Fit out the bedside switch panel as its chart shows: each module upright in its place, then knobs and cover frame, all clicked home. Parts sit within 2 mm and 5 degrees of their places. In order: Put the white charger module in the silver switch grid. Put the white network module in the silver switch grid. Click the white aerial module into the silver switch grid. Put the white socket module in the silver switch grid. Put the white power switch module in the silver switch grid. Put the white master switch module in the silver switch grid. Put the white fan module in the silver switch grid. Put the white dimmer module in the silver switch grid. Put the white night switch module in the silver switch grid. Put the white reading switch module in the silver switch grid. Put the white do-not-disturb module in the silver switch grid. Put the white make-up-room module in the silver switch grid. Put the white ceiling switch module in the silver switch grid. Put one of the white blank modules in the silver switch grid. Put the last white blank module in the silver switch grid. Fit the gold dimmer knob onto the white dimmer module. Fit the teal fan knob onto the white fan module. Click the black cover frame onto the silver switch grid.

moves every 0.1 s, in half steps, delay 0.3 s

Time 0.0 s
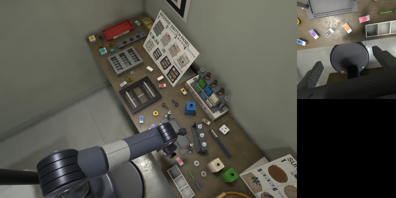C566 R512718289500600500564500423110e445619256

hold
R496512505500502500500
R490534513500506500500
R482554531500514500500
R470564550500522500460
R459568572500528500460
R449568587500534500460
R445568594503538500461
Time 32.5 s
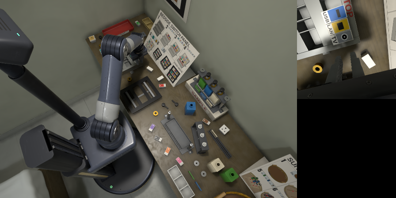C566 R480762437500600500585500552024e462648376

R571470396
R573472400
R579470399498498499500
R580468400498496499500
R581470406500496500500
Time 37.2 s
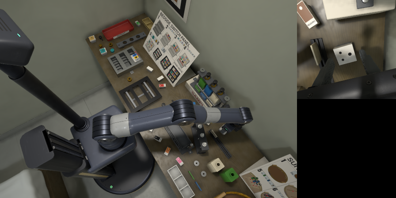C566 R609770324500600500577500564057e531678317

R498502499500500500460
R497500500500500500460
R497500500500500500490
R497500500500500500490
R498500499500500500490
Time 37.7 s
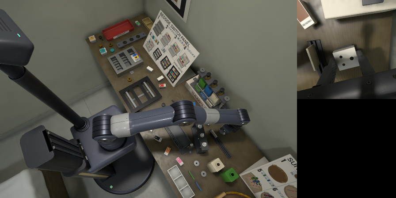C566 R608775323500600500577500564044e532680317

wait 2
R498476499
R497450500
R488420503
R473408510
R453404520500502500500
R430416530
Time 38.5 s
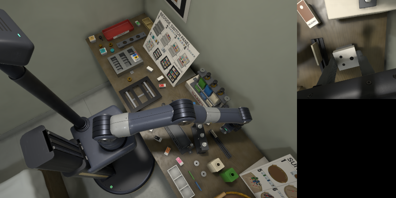C566 R608768324500600500577500564044e531677317

R408428539500502500500
R395444546500504500500
R389460551
R391472555500502503500
R392484557500502503500
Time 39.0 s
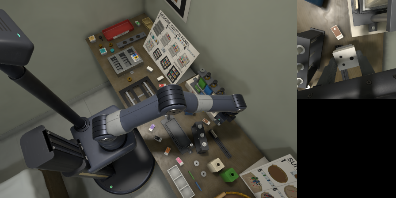C566 R591746331501600500578500563044e517652319

R394494558502504501500
R393500562
R396504565500504500500
R398508566
R398512569500502503500
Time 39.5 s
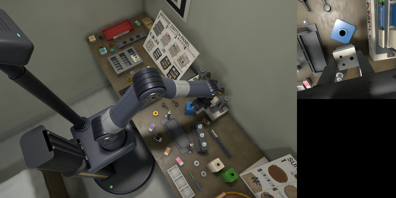C566 R559741349501600500580500560044e494632326

R403514569500502503500
R405518573502504501500
R407518573
R411518575502502501500
R411520578500504500500
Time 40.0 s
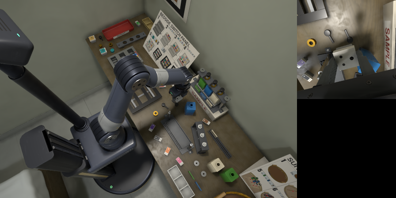C566 R532745368500600499582500558044e482627334

R410520583
R416518582502502501500
R421518581
R428518576502502501500
R443514562
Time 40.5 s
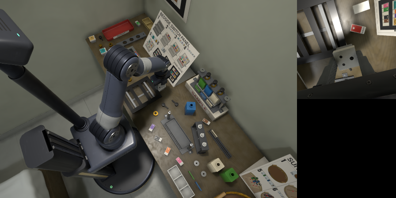C566 R511750388501600499583500556044e475628343

R462512541502502501500
R479508524
R490504510
hold
hold
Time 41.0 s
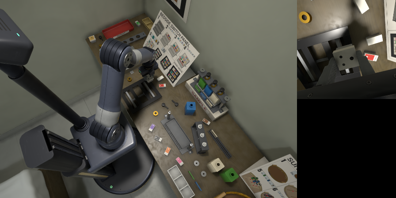C566 R495754405500600500584500554044e469632354

R501498498
B500501500
B500508500
B501520500
B502534500
B502546500
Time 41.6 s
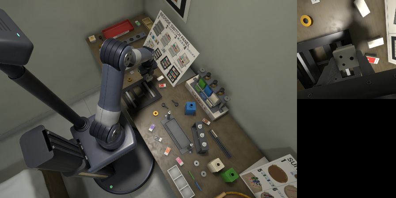C566 R494755407500600500584500554044e468632357

B502555500
B503559500
B503558500
B503554500
B502548500
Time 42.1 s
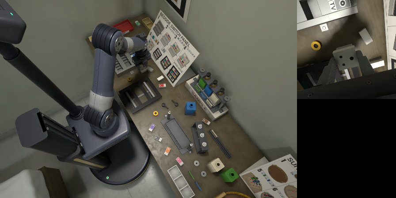C566 R483755426500600500584500554044e459632373

B502536500
B501522500
hold
hold
hold
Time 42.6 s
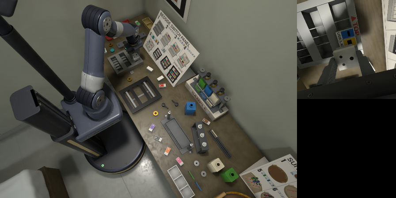C566 R471755449500600500584500554044e446632397

hold
R498500503
R492502514
R483506532500502500500
R467508568500504500500
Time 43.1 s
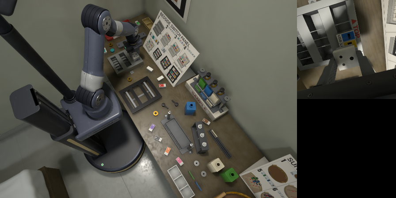C566 R471755449500600500584500554044e445632399

R453510592500504500500
R461510576
R476506545502502501500
R490502520
R494502508
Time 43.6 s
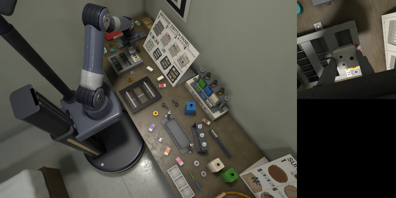C566 R463757466500600499585500552044e443638407

R498500503
hold
hold
hold
hold
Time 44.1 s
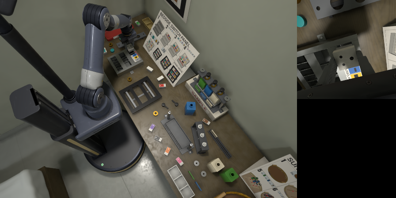C566 R461758470500600500586500552044e441641412

hold
R501498496
R502498494
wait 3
R500510500
R500524500
R498534499
R500538497
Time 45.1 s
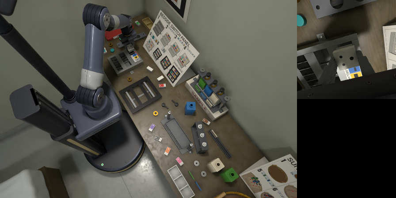C566 R461758470500600500586500552044e441641411

R500538497
R500532497
R498510499
R500502500
hold
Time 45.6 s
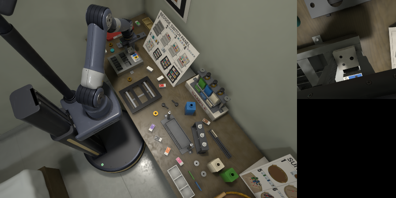C566 R461767470500600500586500552044e443646416

hold
R501502498500500500510
R501502498500500500509
hold
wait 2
R500498497
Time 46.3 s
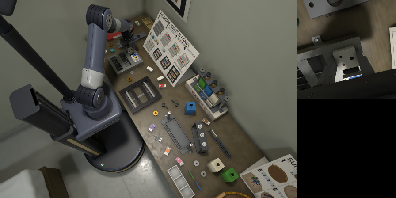C566 R461767470500600500586500552044e443646416

R501494496
R506478489500502500500
R516462479500506500500
R533458460500508500500
R549466439500512500504
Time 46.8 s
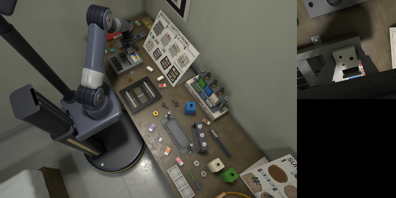C566 R461767470500600500586500552053e443646416

R562478424500516500500
R573488410500518500500
R578496403500518500500
R578500403500518500500
R578506406498518499500
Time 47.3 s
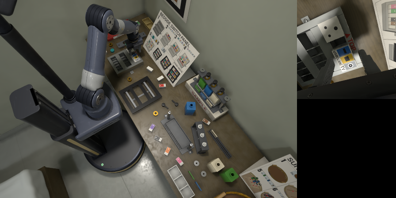C566 R473759455500600500591500542057e447638406

R578508406498518499500
R577512405498520499500
R578514403501520498500
R577514408501518498500
R576514409498518499500
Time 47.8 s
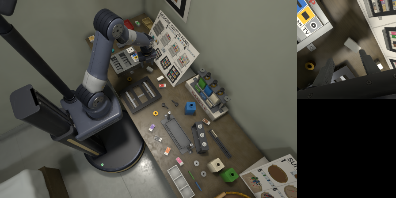C566 R495760430500600500597500525057e458634393

R567514418498516499500
R554512435498514499500
R536510455498510499500
R519508474
R510504487
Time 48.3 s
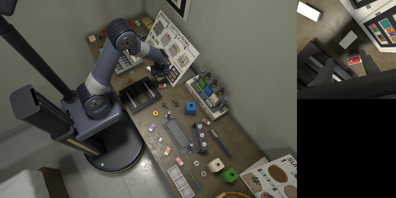C566 R515764404500600500600500508057e472636380

R505500494500502500500
hold
hold
hold
hold
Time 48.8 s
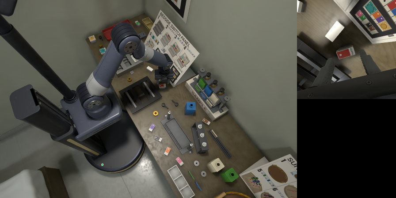C566 R518766401500600500600500505057e475637379

hold
R497500500
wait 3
R500512497500498500500
R498528496500494500500
R497536498500494500500
R497534498501496498500
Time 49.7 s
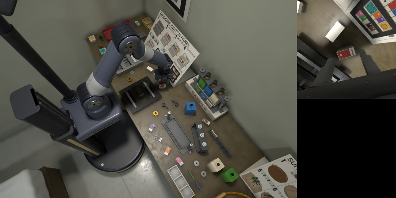C566 R518767401500600500600500506057e475638379

R497526498
R500514497500500500460
R500506497500500500460
R498502499500500500460
R498500499500500500460
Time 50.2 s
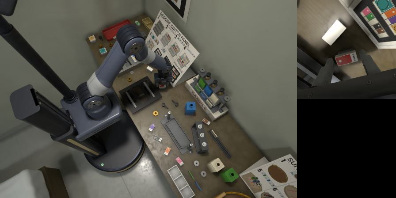C566 R518775400500600500600500509056e479642381

R500500500500500500490
R500500500500500500490
R498500499500500500490
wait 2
R498478499
R498452499
R494430505500508500500
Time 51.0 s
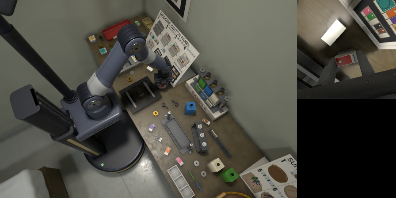C566 R518775400500600500600500509044e480643381

R488418513500518500500
R475426526500534500500
R464444538500548500500
R454462551500564500500
R447472560500576500500
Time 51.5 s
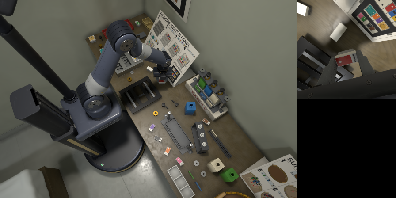C566 R515758404500600500600500495044e468633378

R445482564502580501500
R446488562502580501500
R445496564502582501500
R445500564502582501500
R445504564502582501500
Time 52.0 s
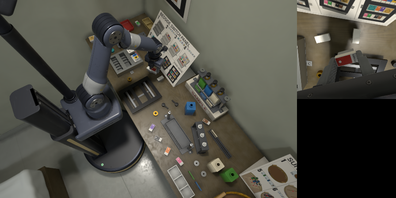C566 R501751420501600499574499433044e458629383

R445506564500582500500
R446510562500580500500
R446510562502580501500
R445512564502582501500
R446512562502580501500
